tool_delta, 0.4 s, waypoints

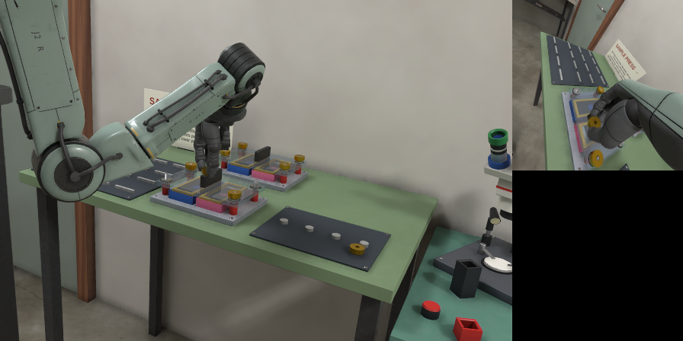R -76 325 1005, 0 100 1, -32 -1 95, 20, tips 19 35 148, 31 75 150, 8 74 150, -13 51 67. Camera 431, 3 31 95, 100 -8 0

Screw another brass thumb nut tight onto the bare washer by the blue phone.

R559570506498501478485t501512497i499494498m500494498r500500500
